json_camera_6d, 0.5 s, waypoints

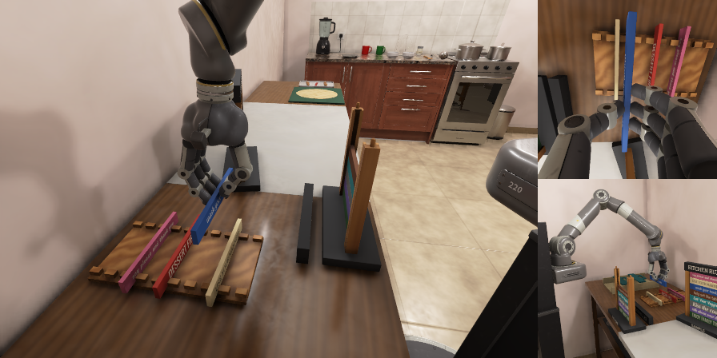R -102 15 548, -8 85 52, -98 -15 10, 5, tips 0 -15 176, 30 13 178, 0 13 178, -30 13 178. Base. Camera 463, 0 -86 -51
{"arm": {"position": [-0.102, 0.015, 0.548], "rotation": [-0.160, 0.501, -0.850, -0.984, -0.148, 0.099], "gripper": 0.005, "thumb": [0.000, -0.015, 0.176], "index": [0.030, 0.013, 0.178], "middle": [0.000, 0.013, 0.178], "ring": [-0.030, 0.013, 0.178]}, "base": [0.000, 0.000, 0.000]}

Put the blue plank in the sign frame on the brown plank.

{"arm": {"position": [0.039, -0.106, 0.536], "rotation": [-0.168, 0.529, -0.832, -0.984, -0.144, 0.107], "gripper": 0.000, "thumb": [0.000, -0.002, 0.170], "index": [0.030, 0.005, 0.175], "middle": [0.000, 0.008, 0.175], "ring": [-0.030, 0.006, 0.175]}, "base": [0.000, 0.000, 0.000]}
